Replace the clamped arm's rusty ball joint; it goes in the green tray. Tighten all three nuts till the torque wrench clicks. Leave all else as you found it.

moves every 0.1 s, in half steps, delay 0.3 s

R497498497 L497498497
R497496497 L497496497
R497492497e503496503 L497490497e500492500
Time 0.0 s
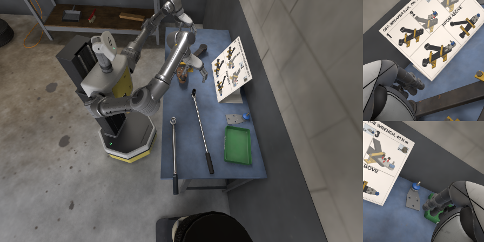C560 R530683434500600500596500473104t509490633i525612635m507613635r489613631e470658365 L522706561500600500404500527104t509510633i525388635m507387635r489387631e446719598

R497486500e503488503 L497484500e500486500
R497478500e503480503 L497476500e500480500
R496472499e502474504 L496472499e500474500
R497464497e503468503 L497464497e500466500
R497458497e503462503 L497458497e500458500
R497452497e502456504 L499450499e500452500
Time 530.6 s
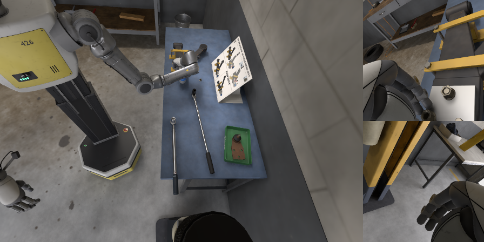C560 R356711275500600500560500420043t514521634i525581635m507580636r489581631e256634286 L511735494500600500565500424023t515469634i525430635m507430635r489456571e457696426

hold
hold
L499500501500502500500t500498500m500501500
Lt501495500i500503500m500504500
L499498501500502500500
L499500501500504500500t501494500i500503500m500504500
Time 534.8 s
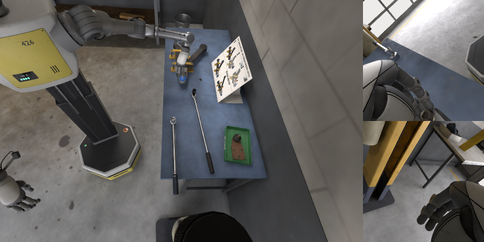C560 R357711275500600500560500420043t514521634i525581635m507580636r489581631e256634286 L511736495499600501513499599012t516464634i526434635m505437634r489454561e436662501

L496500502500380497500m501500500e381560460
L497500500498380496500
L500500497500380497500t500499500m500502499e421590406
L501500499501380496500
L501500499503378497500e486608352
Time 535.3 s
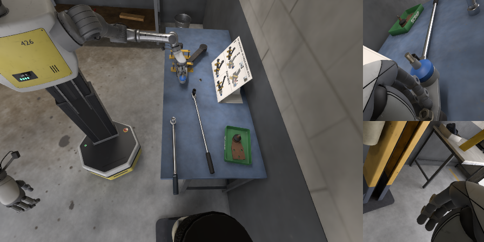C560 R356711275500600500560500420043t514521634i525581635m507580636r489581631e256634286 L510736496498600500422498562021t515469634i526430635m506432635r489454561e407675494

L501500499503378497500t500499500i501500500m500501500
L501500499503380500500
L501500499503380500500
L500500500504378501500t500501500i499500500m500498500r500501502
L500500500504378501500m500497500r500502504
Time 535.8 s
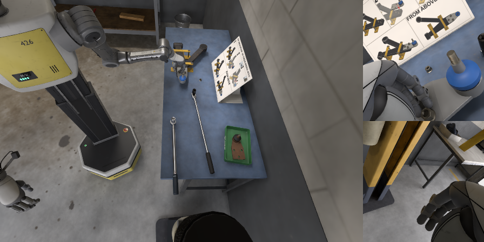C560 R356711275500600500560500420043t514521634i525581635m507580636r489581631e256634286 L510736495500600499407499463019t516467634i527430635m505434634r489454561e406699460

L501500501503380503500i499500501m500497501
L501500501503380503500
L501500501503380503500
L501500501503378503500e633464463
L501500501503386503500
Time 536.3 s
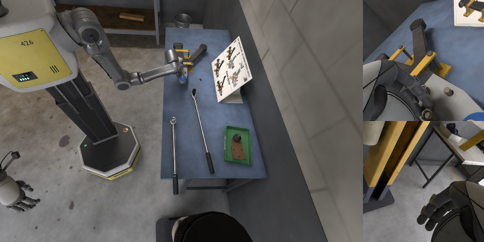C560 R356711275500600500560500420043t514521634i525581635m507580636r489581631e256634286 L511736495501600498485498401021t516468634i526431635m506431634r489456564e433705432

L499500501503426503500i500498500
L499500501
hold
L496498502500498500500
hold
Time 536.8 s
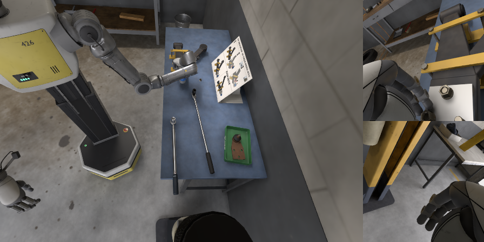C560 R357711275500600500560500420043t514521634i525581635m507580636r489581631e256634286 L511736495500600500564500423021t516468634i526431635m506431635r489456564e456697427

Lt500500501m501501501r500501507
L500500503500500500500t500497501i500503501m501504501
L500500503500502500500
Lt501495500i500505500m501506499
L499502501500504500500t501495500i500507500m500501499
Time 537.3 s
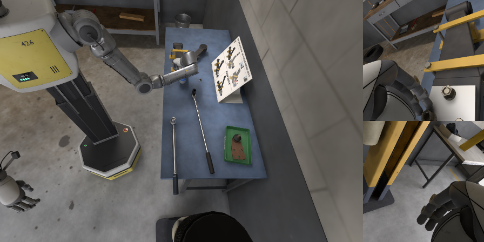C560 R356711275500600500560500420043t514521634i525581635m507580636r489581631e256634286 L511736495500600500565500424021t516468634i526429635m506431636r489457568e456697427

L499502501500512500500t501488496i499507498m500507497r500500499
L499502501500526500500t502477491i498510496m499513494r500500497
L497502503500560500500t503475489i498511495m499513494
L496500504499594499500t502479492i498509496m500508496r500500497
L494500503499614499500t502479493i498509497m500509497r500500497e372536534
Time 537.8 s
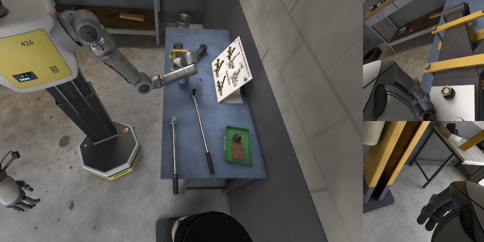C560 R356711275500600500560500420043t514521634i525581635m507580636r489581631e256634286 L511735495500600500560500420011t516464634i526436636m507436635r489457571e453698427

L496500504500620497500t502478492i498509497r500500497
L496500504501620499500t501479492r500499497
L496500504500618497500t501481493m500507497r500499497
L496500504499618499500t501483494i498507498m500505497r500499497e386482610
L497500506499620499500t500485495r500499497
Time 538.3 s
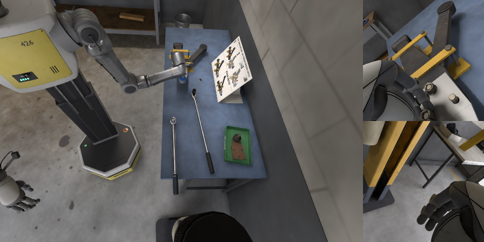C560 R356711275500600500560500420043t514521634i525581635m507580636r489581631e256634286 L511736495499600500478500403008t517462634i526436635m506439634r489457566e425705436

L497500506499620499500t500486496i499506498m500504498r500499497
L497500506497620497500t500487496r500499498
L499502504496618499500t500488496i499505498m501503498r500499499e465404657
L499502504496618499500t499489496r500499499e500392649
L497502503497618500500t499489496e534390631
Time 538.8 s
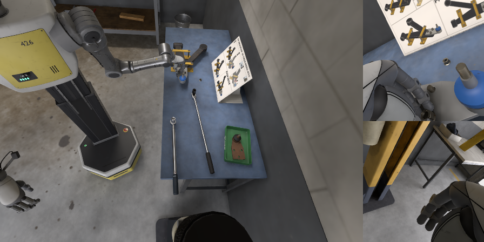C560 R356711275500600500560500420043t514521634i525581635m507580636r489581631e256634286 L511736495499600502405500470008t517462634i526436635m506439634r489455561e403695469

L497502503497618500500t499488496i499506499m500505498e564400604
L499502501496618502500t499485495i498508498m500507497
L499502501496618502500t500484494i498509497m500508496e612438545
L497502500499618501500t499485494
L497502500499618501500t499485495
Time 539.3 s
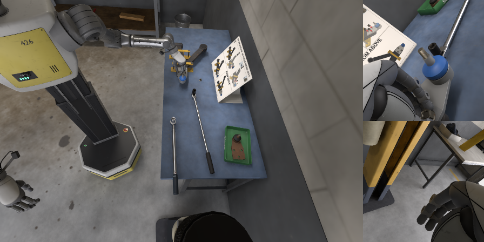C560 R356711275500600500560500420043t514521634i525581635m507580636r489581631e256634286 L511736496500600501426499567009t517461634i526435635m506437635r489454560e413670499

L497502500500620503500t499485495i499509498
L497500500500612503500t499483494m500509496
L494500500499572501500t499483494i498509497
L494500503500530500500t499483494i498508497
Lt498486496i498506498m500507497
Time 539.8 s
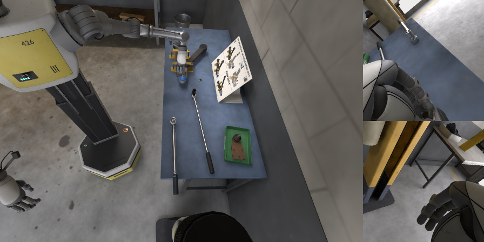C560 R357711275500600500560500420043t514521634i525581635m507580636r489581631e256634286 L512736495500600500521500598008t517461633i526436635m506438634r489454560e443659500

L493500502501500501500t498486496i499507498
Lt498487496
Lt498487496
Lt498491497i499505498m500505497
L494502503500498500500t499497499i499502499m500502499
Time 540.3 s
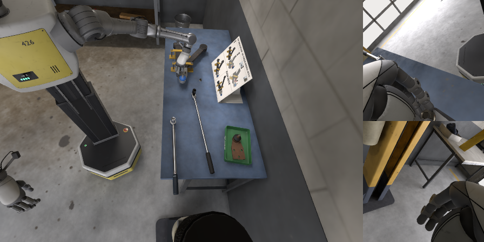C560 R356711275500600500560500420043t514521634i525581635m507580636r489581631e256634286 L512736495500600500542500591008t517462634i526436635m506438635r489454560e447658499

L494502503500496500500t500501500i500499500m500499500
L494502503500488500500
L494502503500474500500t500501500i500499500m500499500
L494502503500438500500t500501500i500498500m500499500
L493502502500404500500t499503500i500496500m500497500
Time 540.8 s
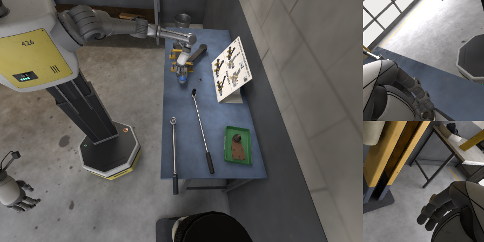C560 R357711275500600500560500420043t514521634i525581635m507580636r489581631e256634286 L512736495500600500540500592010t516463634i526435635m506437635r489454560e446658499

L492502503499384499500t499506500i499494500m500493500r500501503
L494502503499380499500t499507500i499493500m501492500r500501506
L496502502500378497500t499507500m501493500r500501507
L497502500500380497500r500501506e380558464
L497502500500380497500t500501500r500502506
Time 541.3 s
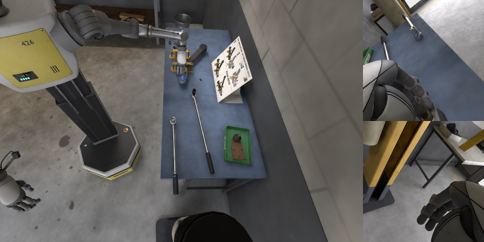C560 R356711275500600500560500420043t514521634i525581635m507580636r489581631e256634286 L511736496499600501473499596019t516466634i526430635m506432635r489454561e424665502

L500502500500380497500t501492499i500502500m500503500r500501503e419592408
L501502499501380496500t501488498i500503500m499505499r500500499
L501502496501380496500t501488498i499504500m499505499r500500497e481616351
L500502497503380497500t500492498i499503499m500504499r500500497
L500500497503378500500t500497500i500501500m500501500r500500497
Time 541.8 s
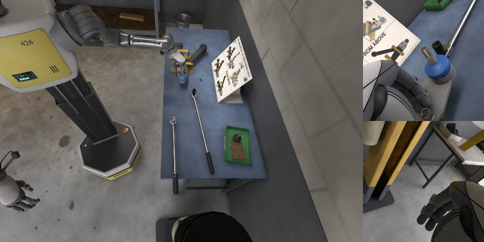C560 R356711275500600500560500420043t514521634i525581635m507580636r489581631e256634286 L510736496498600499403499525023t516468633i526428635m507429635r489456570e401683485

L500500500503378500500t499501501i500499501m500499501r500500497
L503500500503380500500t499502501r500499497
L503502500504380501500t499502501r500499499
L503502500503380503500r500500501
L501502501503378503500r500500503
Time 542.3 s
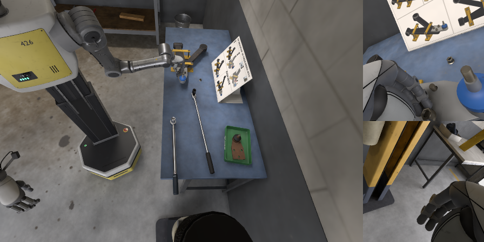C560 R356711275500600500560500420043t514521634i525581635m507580636r489581631e256634286 L510736495501600498430499428015t516463633i525431635m506432634r489456565e413704448

L501502501503380503500t499505500i501498500m500498500r500501506e631478445
L500502503502380504500r500501506
L500502503502388504500t499505500i501497501m500498501
L501502501502426504500t499504500e590464480
L500502500501468501500
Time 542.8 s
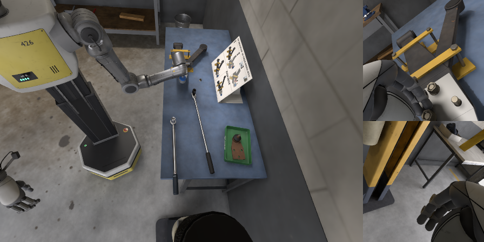C560 R356711275500600500560500420043t514521634i525581635m507580636r489581631e256634286 L511736495501600499527499404019t516467634i525431635m506430635r489456569e445702429

Lt500501500i500497501
Lt500499500
Lt500498500i500501500m500502499
L497502503500500500500t501495500i500505500m500506500
L497502503500502500500
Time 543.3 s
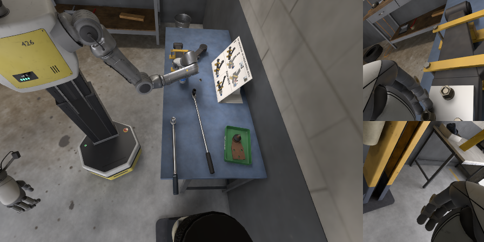C560 R356711275500600500560500420043t514521634i525581635m507580636r489581631e256634286 L511736494500600500565500424025t515471634i526430635m506429636r489457571e456697427

Lt501496500i500506500
L499502501500504500500t501496501i500505500m500504500
L500502503500510500500
L500504503499524499500t500500499m500501500
L497504503499558499500t500494497i499505498m500503498r500500499
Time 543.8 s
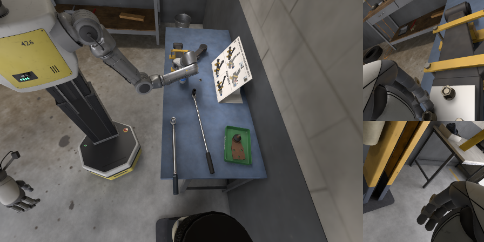C560 R356711275500600500560500420043t514521634i525581635m507580636r489581631e256634286 L511735495500600500564500423015t516466634i526434636m506435636r489457571e455697427

L496504504500592497500t501488496i498507497m500505497r500500497
L497504503500612497500t501485495i498507497m500506496
L496502502500616497500t502480493i498509497m500508496r500500497
L494502503500616497500t502478492r500500497e373514565
L496502504499614499500t502479492i498511496m500509496r500500497
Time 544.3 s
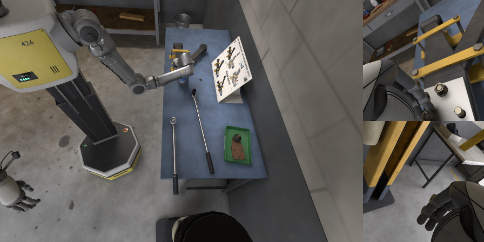C560 R356711275500600500560500420043t514521634i525581635m507580636r489581631e256634286 L511736495499600500520500402011t516465634i525437635m506438635r489457570e438704430

L496502504499614499500t501479492r500500497
L497502503497616497500t501480492r500499497
L497502503497616497500t501480493i499510496m499508496r500499497
L496502504497614497500t501481494i499510497r500499497
L496502504496614499500t501481494m499508497r500499497
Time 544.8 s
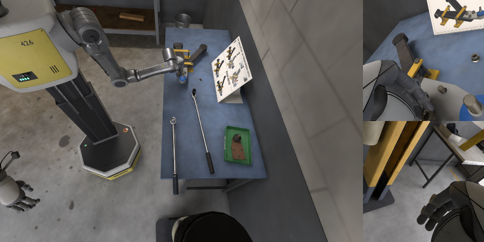C560 R356711275500600500560500420043t514521634i525581635m507580636r489581631e256634286 L511736495499600501428500431010t516463633i525437635m507438634r489457565e411703452

L497502503496614499500t501482494
L497502503497614500500t501483494i498509497r500499499e520390639
L497502503496614502500t500485494i498508497m500507496r500498499e553400610
L497502503496616502500t500486495m500507497
L497502503496616502500t500487496i499508498e601432554
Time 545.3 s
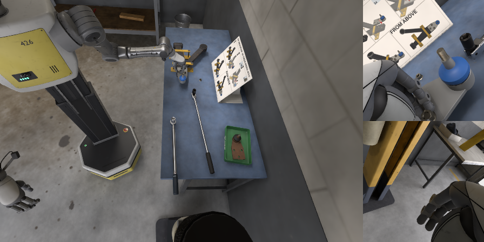C560 R356711275500600500560500420043t514521634i525581635m507580636r489581631e256634286 L511736495500600502403500525009t516463634i526437635m506437635r489455561e404680489

L497502503499614501500t500485495i499508498
L497502503499606501500t500483494i498509497m500508496
L497502503499570501500t500483494
Lt500484494i498508497
Lt500485495m500507497
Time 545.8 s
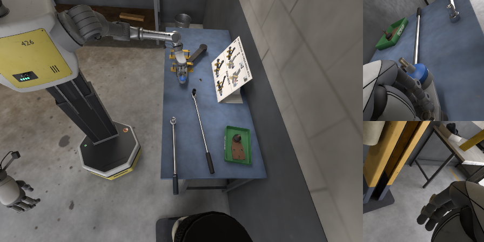C560 R356711275500600500560500420043t514521634i525581635m507580636r489581631e256634286 L511736495501600501469500595010t516463634i526437635m506437635r489453560e428664502

Lt500484495
L494500503501504501500t500484494
L494502503501524501500t500484494
L497502503500546500500t499484494
L497502503500568500500t499484494
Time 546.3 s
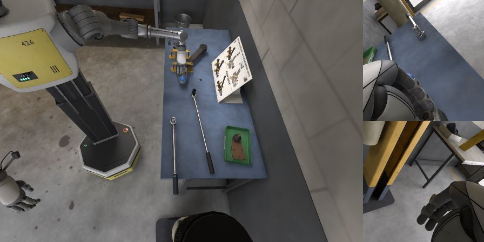C560 R356711275500600500560500420043t514521634i525581635m507580636r489581631e256634286 L511736495500600500491500600010t516463634i525437635m507437635r489453560e432662501

L496502502501574501500t499483494i499509497m499508496
L497500503501552501500t499482494
L497500503501522501500t499482494m500507497
Lt499482494
Lt499483494
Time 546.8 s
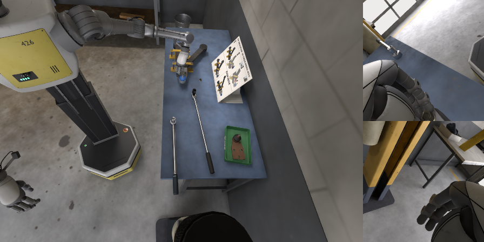C560 R357711275500600500560500420043t514521634i525581635m507580636r489581631e256634286 L511736495500600500537500593009t516463633i525437635m506438634r489453560e446658499

Lt499487496i499507498m500505498
Lt500496499i500503499m500502499
L494502503500502500500t500501500i500499500m499500500
Lm500499500
L494498503501498499500t500501500i500499500m500499500
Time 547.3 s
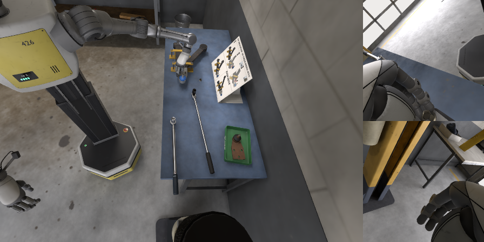C560 R357711275500600500560500420043t514521634i525581635m507580636r489581631e256634286 L512736495500600500542500591010t516463633i526436635m507438635r489453560e447658499

L496484504503490500500t500501500i500499500m500499500
L499466504501480501500t500502500i500497500m500497500
L504448504500466500500t499503500i500496500m500497499
L513442504499448499500i500496500m500496499r500501502
L531460502499426499500i500497500m500496500r500502505
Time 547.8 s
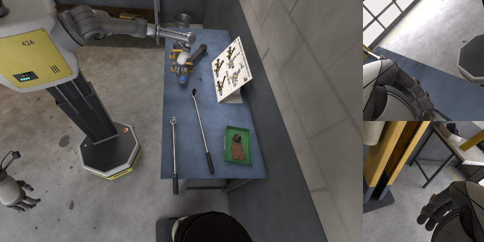C560 R357711275500600500560500420043t514521634i525581635m507580636r489581631e256634286 L511733496499600500537500593014t516465634i526434635m506436635r489453560e445657500

L550484503500408500500m500497501r500501505
L561500502500398500500t500501500r500501506
L565502504500394497500r500501506
L565502504500392497500t500501501
L564500502501390496500m501499500r500501503
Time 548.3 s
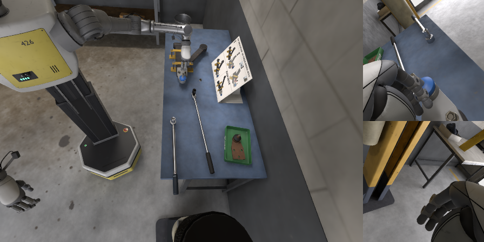C560 R356711275500600500560500420043t514521634i525581635m507580636r489581631e256634286 L521725496498600500472499596022t516468634i526430635m506430635r489455565e436659503

L564500502501392496500r500501502e475556465
L565500501501392496500e493572444
L566500499501392496500e516584422
L566502499503392497500e541586404
L565502501503392497500e565578391
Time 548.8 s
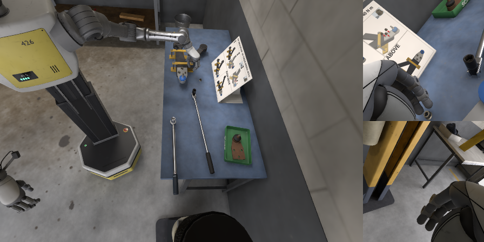C560 R356711275500600500560500420043t514521634i525581635m507580636r489581631e256634286 L537726497498600499406498533023t515469635i526430635m507429635r489457571e430671496

L564506502504394498500
L548534501504400498500
L531564499506410500500
L513580498506424500500
L503576497506440500500
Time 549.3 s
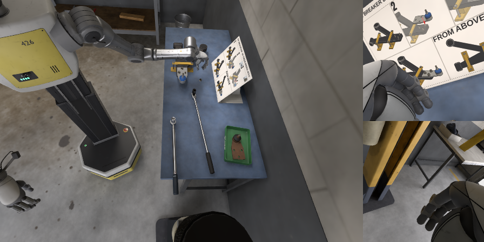C560 R357711275500600500560500420043t514521634i525581635m507580636r489581631e256634286 L553729497499600498417498445023t515469635i526430635m507429635r489457571e446687470

L499564499504456498500
L499546499504468498500
L499524499503482500500
L499508499
hold
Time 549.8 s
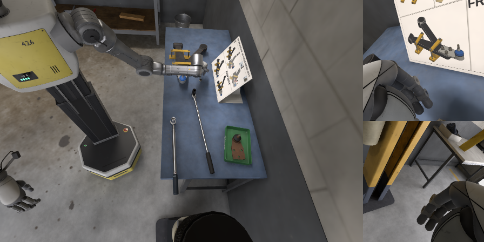C560 R357711275500600500560500420043t514521634i525581635m507580636r489581631e256634286 L555747497500600499453499412023t515469635i526430635m507429635r489457571e458690453

hold
hold
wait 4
L499516501500504500500
L499532501500508500500
L499536501500508500500
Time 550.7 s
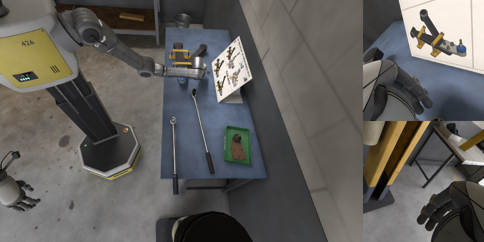C560 R357711275500600500560500420043t514521634i525581635m507580636r489581631e256634286 L555748497500600500455500411023t515469635i526430635m507429635r489457571e459690452

L497526500
L497514500
hold
hold
hold
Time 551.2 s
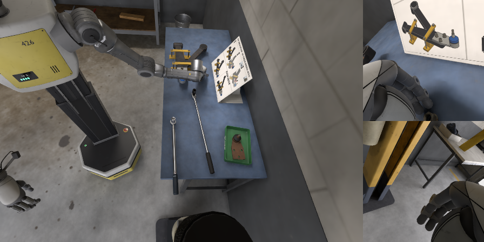C560 R357711275500600500560500420043t514521634i525581635m507580636r489581631e256634286 L555755497499600500451500413023t515469635i526430635m507429635r489457571e459689452

L499500501499502499500t500497500i500502500m500502500
Lt501494500i500505500m500505500
hold
Lt501494500i500505500m500505500
Lt500496499i499501500m499501500
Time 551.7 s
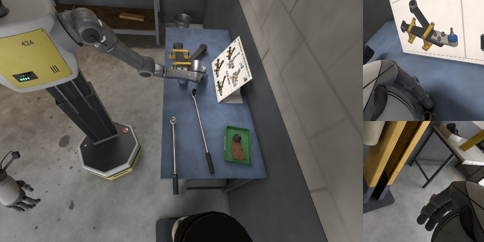C560 R356711275500600500560500420043t514521634i525581635m507580636r489581631e256634286 L555755497500600499451499413020t516467635i526431635m507431635r489457571e459690452

Lt501488496i499505498m499505498r500500498
Lt502480493i498509497m499508496r500500497
L499498501t502481493i498510496
L497484500500498500500t501483494i498511496m500507497r500500497
L497466500t501483494r500500497
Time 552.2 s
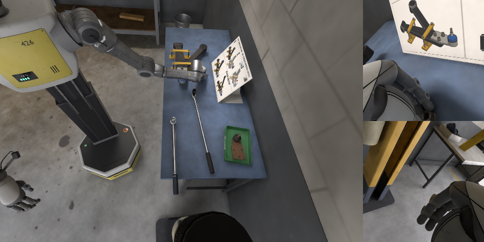C560 R357711275500600500560500420043t514521634i525581635m507580636r489581631e256634286 L555755497500600499451500413010t517461634i526434635m506436634r489457570e459690452

L499442501t501483494r500500497
L499426501t501483494r500499497
L499410501t501484494r500499497
L494402500500498500500t500484495m500506498r500499497
L482410499501482501500t500484495r500499497
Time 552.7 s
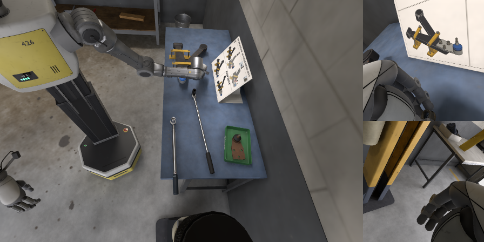C560 R357711275500600500560500420043t514521634i525581635m507580636r489581631e256634286 L556745497500600500451500413009t517461634i526435635m506437634r489456565e457690453

L466430498501464501500t500485495i498510497
L452458496499448501500t500485495m500505498r500499498
L443482496499440501500t500486495i498509497r500499499
L438494496500436503500t500488496m500504498e510506466
L438496496500434503500t499489496e513504468
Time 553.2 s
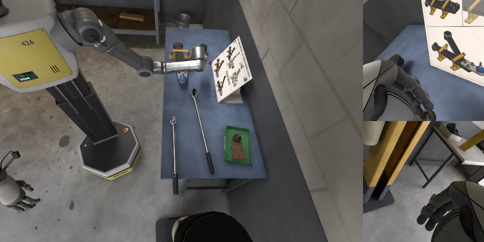C560 R357711275500600500560500420043t514521634i525581635m507580636r489581631e256634286 L550726497501600500471500404009t517461634i526435635m507437635r489455561e457691451

L438496496500432503500t499489496i499508497m500503498e516500468
L438496496500432503500t499489497i499508498
L440494496500434503500t499488496
L443496496501438501500t499486495i498509497m500504498e528496452
L450502497501448501500t499487495e531494447
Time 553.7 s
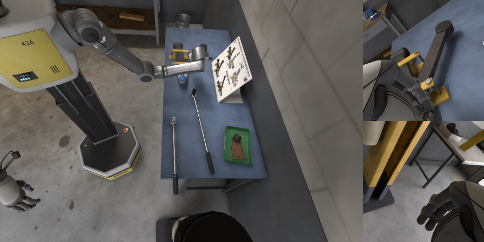C560 R357711275500600500560500420043t514521634i525581635m507580636r489581631e256634286 L534725496501600500528499404009t517462634i526435635m507437634r489454561e460692443

L460512496500458503500t499488496m500504499e528492452
L474522498500474503500t499488496i498508497e523492464
L489528500t499486495i498509497m500505498e516494471
L496520502t499486495e509496481
Lt499486495
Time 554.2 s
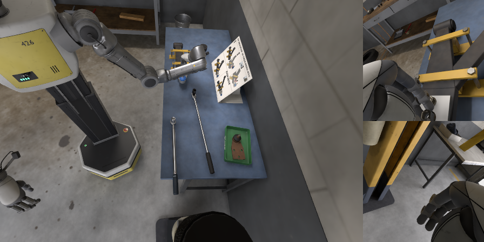C560 R357711275500600500560500420043t514521634i525581635m507580636r489581631e256634286 L523727495501600500564499423009t517461634i526435635m507437635r489454561e465691432

Lt499486495m500505498
L497498500t499486495
Lt499486495
Lt499486495
L500502500t499486495
L500510500t499486495
L500514500t498486496i498510497
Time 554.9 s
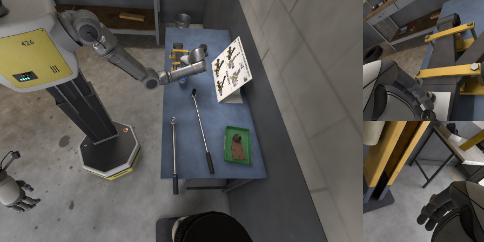C560 R357711275500600500560500420043t514521634i525581635m507580636r489581631e256634286 L523730495500600500565500424009t517461634i526435635m507437634r489454561e466691430

L500512500t498486496
L500508500t498486496
Lt498487496i498509497m500504499
L499502501t498488496i498507498m500503499
L497502503t498490497
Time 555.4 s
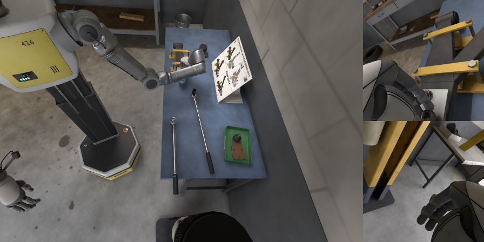C560 R357711275500600500560500420043t514521634i525581635m507580636r489581631e256634286 L524733495500600500565500424009t517461634i527435635m507437634r489454561e466691430

Lt498491497i498506498m500503499
L497502500t497492497m500502499
Lt497493497
L499502501t497493498
Lt497491497i498507497
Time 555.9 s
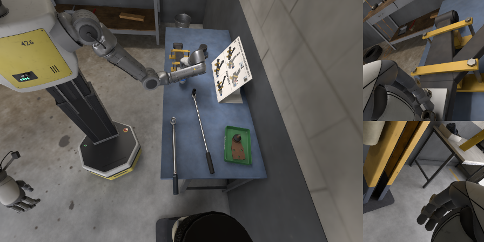C560 R356711275500600500560500420043t514521634i525581635m507580636r489581631e256634286 L524733495500600500565500424010t517462634i526435636m507437635r489454561e466691430

Lt498488496i498508497m500503499
Lt498487496
Lt498486495i498509497m500504498
Lt498485495
L499500501500506500500t498486495m500505498
L499500501500516500500t498486495i498510497
L499500501500544500500t498485495
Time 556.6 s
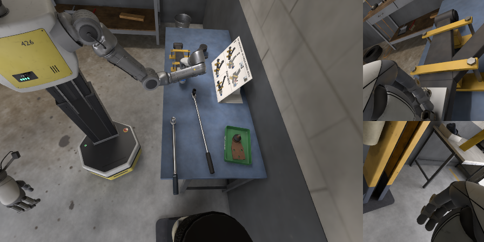C560 R356711275500600500560500420043t514521634i525581635m507580636r489581631e256634286 L524734495500600500565500424009t517461634i526435635m506437634r489454561e466691430

L499500501499582499500t498485495
L497500503499608499500t497486495
L497500503500618500500t497486495i498509497e375548539
L497500503500618500500t497486496m500504499
L497500503499618499500t497486496i499508497
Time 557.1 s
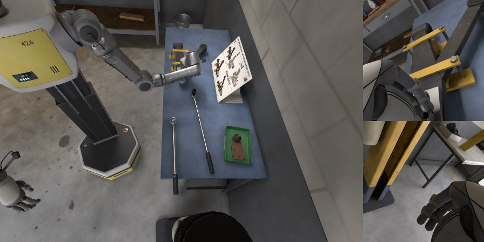C560 R356711275500600500560500420043t514521634i525581635m507580636r489581631e256634286 L523734495500600500519500402009t517462634i526436635m506437634r489454561e451699431

L497500503499618499500t497487496m500503499e388500592
L497500503499620499500t497487496m501502499
L499500504497620497500t496489496i498506498
L499500504497618497500t496490496i498505498m501501499
L499500504497618497500t496490497
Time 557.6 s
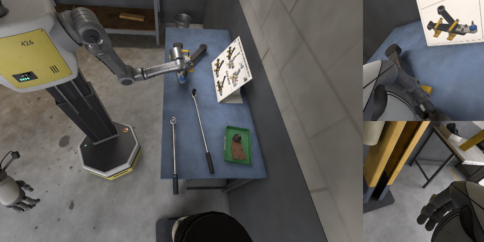C560 R356711275500600500560500420043t514521634i525581635m507580636r489581631e256634286 L523734495499600501425500434008t516462634i526437635m506437635r489454561e423702452

L500500503496618499500t496490497e485406645
L500500503496618499500t496486496i498507498m500503499
L500500503497618500500t497485495i498508498m500504499e550400605
L499500501497618500500t497485495
L500500503496620502500t496486495i498509497e607428541
